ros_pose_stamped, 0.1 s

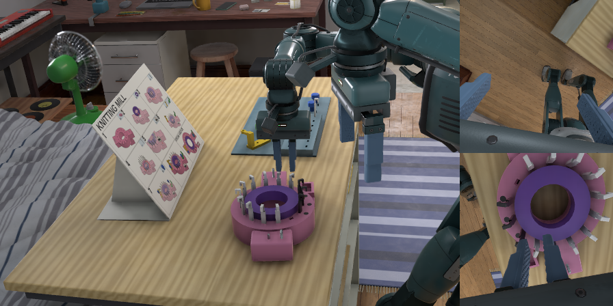R 422 -102 141, 1 1 -100, 96 -27 1, 18. L 387 331 388, 0 0 -100, 0 -100 0, 110. Base. Camera 608 1077 800, -5 -89 -46, -99 11 -10
right_pose: {position: {x: 0.4220, y: -0.1023, z: 0.1408}, orientation: {x: 0.797, y: 0.604, z: 0.007, w: 0.002}}
right_gripper: {position: 0.0181}
left_pose: {position: {x: 0.3872, y: 0.3309, z: 0.3876}, orientation: {x: 1.000, y: 0.000, z: 0.000, w: 0.000}}
left_gripper: {position: 0.1100}
base: {forward: 0.0000, left: 0.0000, turn_left: 0.000}

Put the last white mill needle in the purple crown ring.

right_pose: {position: {x: 0.4032, y: -0.1514, z: 0.1388}, orientation: {x: 0.844, y: 0.536, z: 0.003, w: 0.002}}
left_pose: {position: {x: 0.3872, y: 0.3311, z: 0.3876}, orientation: {x: 1.000, y: 0.000, z: 0.000, w: 0.000}}
base: {forward: -0.0001, left: 0.0000, turn_left: 0.000}
